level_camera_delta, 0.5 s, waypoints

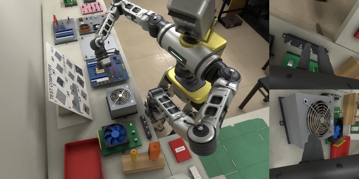R -133 851 712, 34 71 -62, 34 -71 -62, 0. L 90 909 496, 0 100 -2, 48 -2 -88, 16. Base. Camera 996, 0 80 60, 100 1 0

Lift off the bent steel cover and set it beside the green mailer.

R500500500500500500500 L501500500 B500500583
